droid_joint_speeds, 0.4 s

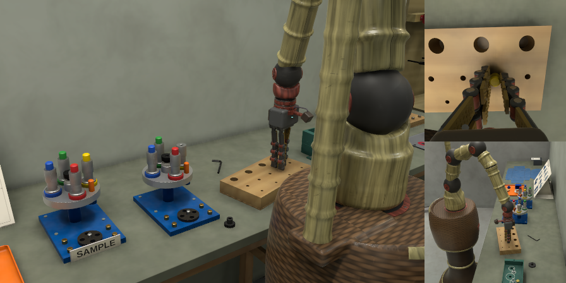R joints 25 15 42 99 0 25 -39, 465 -203 63, 0 0 -100, 24 -97 0, 16. Torso joints 268. Base. Camera -416 675 618, 76 -53 -37, -57 -82 1

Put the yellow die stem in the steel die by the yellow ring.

[-0.01, -0.15, -0.07, 0.07, 0.00, 0.15, 0.01, 1.00, 0.000, 0.000, 0.000, 0.000]
